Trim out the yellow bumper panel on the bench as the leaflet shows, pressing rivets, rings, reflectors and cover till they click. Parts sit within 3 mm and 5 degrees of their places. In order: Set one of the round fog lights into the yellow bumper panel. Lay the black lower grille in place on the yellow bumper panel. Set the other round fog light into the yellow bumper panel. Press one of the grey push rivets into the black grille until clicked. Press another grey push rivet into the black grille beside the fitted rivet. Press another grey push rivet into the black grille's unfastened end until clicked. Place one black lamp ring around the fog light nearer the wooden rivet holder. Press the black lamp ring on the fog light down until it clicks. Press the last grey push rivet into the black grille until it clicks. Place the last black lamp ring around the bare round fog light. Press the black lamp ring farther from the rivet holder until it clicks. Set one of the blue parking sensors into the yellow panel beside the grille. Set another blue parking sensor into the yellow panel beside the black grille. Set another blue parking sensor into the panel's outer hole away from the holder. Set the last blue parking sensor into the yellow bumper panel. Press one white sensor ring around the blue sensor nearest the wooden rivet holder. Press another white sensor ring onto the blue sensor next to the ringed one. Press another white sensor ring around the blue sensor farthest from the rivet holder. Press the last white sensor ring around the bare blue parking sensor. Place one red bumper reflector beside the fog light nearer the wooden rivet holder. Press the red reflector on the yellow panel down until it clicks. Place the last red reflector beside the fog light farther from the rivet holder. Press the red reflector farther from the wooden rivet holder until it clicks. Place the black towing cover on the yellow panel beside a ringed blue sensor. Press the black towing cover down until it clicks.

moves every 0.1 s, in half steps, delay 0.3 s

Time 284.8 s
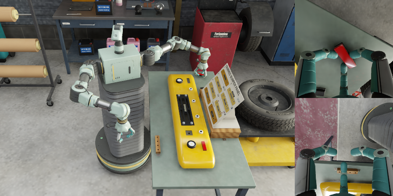C540 R466808524500600500541500591038t500473633i523514633m477514632e400738547 L628840741500600500555500583031t500524633i521488633m480489633e561759745

Li495503500
Lt500497499i499501499m503502499
Lt500494498i498502498m505503497
hold
Li497502498m504503498
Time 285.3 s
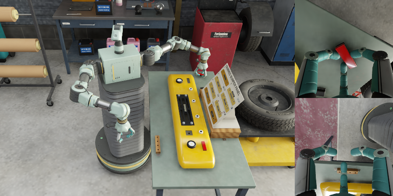C540 R466808524500600500541500591038t500473633i523514633m477514632e400738547 L628840741500600500555500583029t500527633i516491633m481489633e561759745

Li497503498
Lm502503499
hold
hold
L497492500
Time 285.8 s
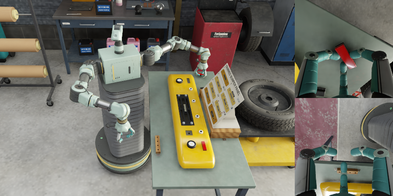C540 R466808524500600500541500591038t500473633i523514633m477514632e400738547 L628840741500600500555500583025t500524633i515490632m484490632e561759745

L497484500
L497468500
L493450496500504500500
L482428484500512500500
L466408466499524499500
L442402439499540499500i498504498e455436532
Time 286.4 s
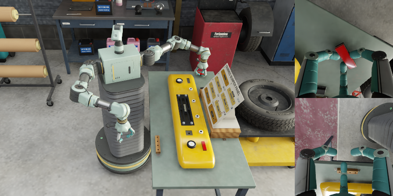C540 R466808524500600500541500591038t500473633i523514633m477514632e400738547 L628838741500600500555500583025t500524633i515490632m484490632e561758746

L420404413500556500500e449432532
L401420392500570500500e449442529
L392436381500578500500e454448523
L384454375499584501500e463458517
L383468373499584501500e480470506
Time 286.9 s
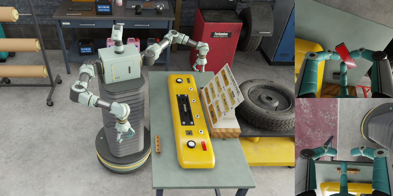C540 R466808524500600500541500591038t500473633i523514633m477514632e400738547 L620822732500600500571500570025t500524633i515490632m484490632e555748750

L390480383499578501500t500496498i499504498m501503499
L402490397499568501500
L422500420499554501500
L441506440499540501500
L463506463499526501500
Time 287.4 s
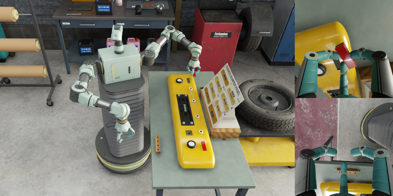C540 R466808524500600500541500591038t500473633i523514633m477514632e401738547 L600815708501600500597499525025t500524633i516490632m484490632e548739753

hold
hold
Lm500504500
L497498500
hold
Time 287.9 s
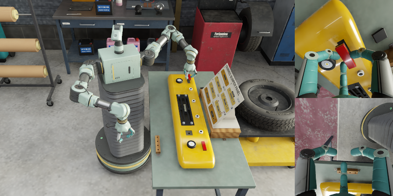C540 R466808524500600500541500591038t500473633i523514633m477514632e401738547 L591816698500600500600500502025t500524633i516490632m484490632e549738753

hold
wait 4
L497512500
L499528499
L497536497
L497536500
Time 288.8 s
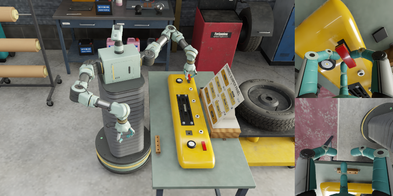C540 R466808524500600500541500591038t500473633i523514633m477514632e401738547 L591816698500600500600500502025t500525633i516490632m484490633e549738752

L497528500e508518497
L497520503e506518500
Li499503499m501504498
L499504501
hold
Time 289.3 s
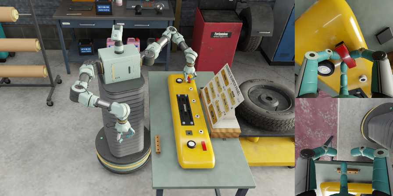C540 R466808524500600500541500591038t500473633i523514633m477514632e401738547 L591822698500600500600500502025t500525633i516490632m484490633e551741752

hold
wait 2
L497494500t500498499i499502500m501502499
Lt500500499i500501500m501500500
L497486500t500502500i501499500m499499500
L499482501t500503500i503498500m497499500
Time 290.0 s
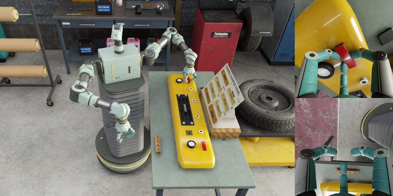C540 R466808524500600500541500591038t500473633i523514633m477514632e401737547 L591824698500600500600500502025t500525633i516490632m484490633e551743752

L499474501t500504500i504498500m495498500
L496472502t500507500i509495500m491495500
L496476502t500504500i509496500m492495500
hold
Lt500499500
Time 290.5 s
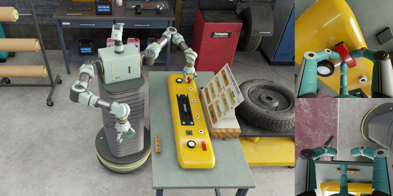C540 R466808524500600500541500591038t500473633i523514633m477514632e401737547 L591822698500600500600500502031t500528633i518489632m482489633e551742752

hold
Lm499500500
hold
L501496501
L520496502e511508491
L538498503
L538504503
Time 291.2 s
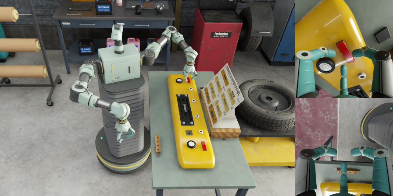C540 R466808524500600500541500591038t500473633i523514633m477514632e401737547 L590819698500600500600500502046t500531633i527485632m473484633e550740752

L526510502
L510522501
L501530501
L499534501
L499536501
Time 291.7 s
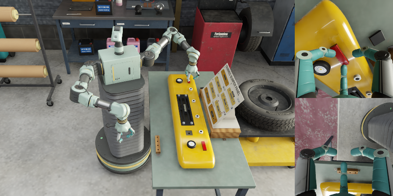C540 R466808524500600500541500591038t500473633i523514633m477514632e400738547 L596820698500600500600500502046t500531633i527485632m473484633e552741751

L499534501i500499502
L501532501501502499500
Li499497505m499498505
Li499497507m499498507
Li499496508m499497508
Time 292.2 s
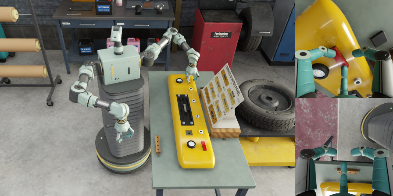C540 R465808524500600500541500591038t500473633i523514633m477514632e401738547 L596823698500600500600500502046t500531633i528486629m473486629e554743750

hold
L502526504t500502502i504492513m493493513
L503516506t500506507i507489517m488490517
L502502504t500507508i509488518m485488518
L502490504e496500504
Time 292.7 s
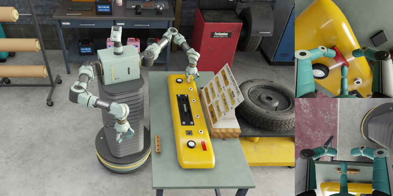C540 R465808524500600500541500591038t500473633i523514633m477514632e401738547 L596823698500600500600500501045t500531633i528486629m474486629e554743750

L503482503500498500500m484489511
L520472496500496500500i513488507m482489507
L543462488499490499500t500502501i514489504m481490504
L580468475500484497500t500500499i511493501m486493501
L610482466500476497500t500501499i501503496m501502496
